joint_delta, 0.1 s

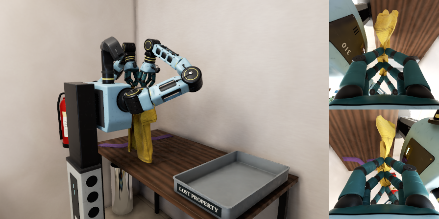R joints 113 40 -53 122 137 -103 -79, 231 -83 460, -3 26 -96, -100 -1 3, 0, tips 18 -7 132, 19 9 132, -19 6 131, -19 -5 131. L joints 117 32 -58 118 -45 99 103, 231 38 462, -4 -26 -96, 100 0 -4, 0, tips 18 9 131, 19 -8 132, -19 -8 131, -19 3 131. Torso joints 738. Base. Camera -483 -1104 562, 63 75 -18, 77 -64 0

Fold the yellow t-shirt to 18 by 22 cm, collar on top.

R452509467474428492429500t500510496i500483492m500487494r500513493 L459502462473432505436499t501490496i500516493m500513495r500489494 B500500500
